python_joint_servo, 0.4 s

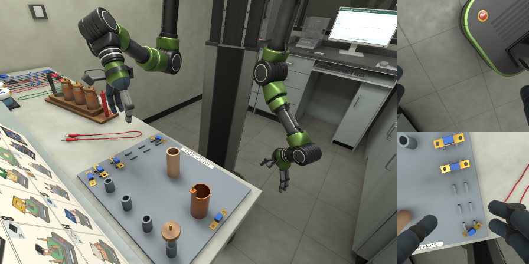R joints 6 3 120 37 -101 126, 480 -196 1029, 2 0 -100, -47 -88 0, 57, tips 0 -37 145, 12 37 147, -12 37 147. L joints 46 -12 69 -1 -106 0, 167 316 674, -11 -10 -99, -69 -71 15, 126, tips 0 75 145, 12 -74 147, -12 -74 147. Torso joints 733. Base. Camera 912 194 1337, -79 -26 -56, -35 93 6
right.servo_j([0.101, 0.044, 2.091, 0.650, -1.765, 2.201])
right.gripper.move(0.057)
right.move_thumb(0.000, -0.037, 0.145)
right.move_index(0.012, 0.037, 0.147)
right.move_middle(-0.012, 0.037, 0.147)
left.servo_j([0.806, -0.202, 1.207, -0.018, -1.850, -0.006])
left.gripper.move(0.126)
left.move_thumb(0.000, 0.075, 0.145)
left.move_index(0.012, -0.074, 0.147)
left.move_middle(-0.012, -0.074, 0.147)
torso.move(0.733)
base.move(0.000, 0.000, 0.000)

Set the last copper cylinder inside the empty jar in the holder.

right.servo_j([-0.165, 0.191, 1.906, 0.616, -1.690, 2.245])
right.move_thumb(0.000, -0.037, 0.146)
left.servo_j([0.807, -0.203, 1.208, -0.019, -1.850, -0.008])
